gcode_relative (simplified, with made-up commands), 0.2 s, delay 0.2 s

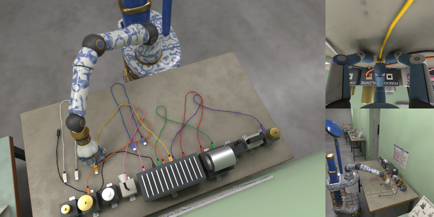R 595 -435 12, 55 -2 -84, 44 86 27, 28, tips 0 -23 133, 20 11 133, 18 -10 96. Base. Camera 861 -229 1086, -37 16 -92, 34 94 2

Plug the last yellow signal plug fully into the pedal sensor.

G91 G1 X6.8 Y-0.8 Z0.6 A0.0 B0.0 C0.0 S28.0
